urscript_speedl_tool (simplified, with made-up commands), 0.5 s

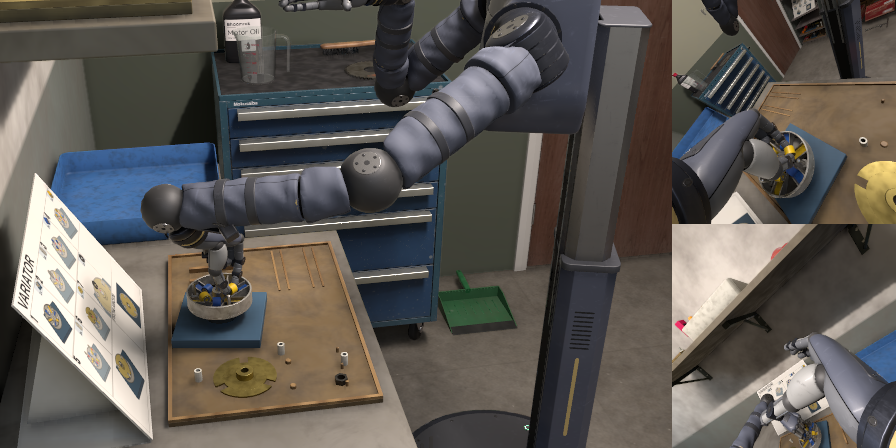R -36 350 1509, -32 11 -94, -94 -19 30, 96, tips 15 -12 123, 21 106 124, 4 106 125, -13 107 122, -28 104 102. L -182 766 1222, 6 100 2, -49 5 -87, 2, tips 15 -35 123, 16 -60 125, 7 -45 63, -10 -43 56, -22 -42 51. Camera 1769, 0 47 88, 100 0 0

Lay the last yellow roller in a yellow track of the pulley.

right: speedl(in_tool([0.000, 0.000, 0.000, 0.00, 0.00, 0.00]), a=5)
right: rq_move(0)
right: set_thumb([0.000, 0.000, 0.000])
right: set_index([0.000, 0.000, 0.000])
right: set_middle([0.000, 0.000, 0.000])
right: set_ring([0.000, 0.000, 0.000])
right: set_little([0.000, 0.000, 0.000])
left: speedl(in_tool([-0.001, 0.002, 0.023, 0.00, 0.00, 0.00]), a=5)
left: rq_move(255)
left: set_thumb([0.000, 0.000, 0.000])
left: set_index([0.000, 0.000, 0.000])
left: set_middle([0.000, 0.000, 0.000])
left: set_ring([0.000, 0.000, 0.000])
left: set_little([0.000, 0.000, 0.000])
